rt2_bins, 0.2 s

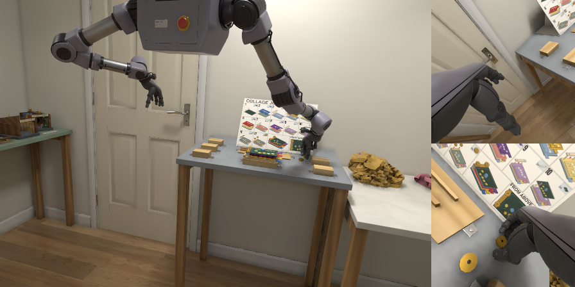R 567 -419 16, 0 0 -100, 91 42 0, 38, tips 15 20 124, 23 74 125, 5 73 125, -11 40 66, -27 37 60. L 291 342 216, 0 0 -100, -100 0 0, 96, tips 15 12 123, 26 -105 124, 5 -106 125, -16 -106 122, -40 -102 103. Base. Camera -931 -573 400, 89 40 -24, 42 -90 7

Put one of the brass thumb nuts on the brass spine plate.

0 128 128 128 128 128 128 164 128 131 128 128 126 128 128 125 128 128 128 128 128 128 128 128 128 128 128 128 128 0 128 128 128 128 128 128 128 128 128 128 128 128 128 128 128 128 128 128
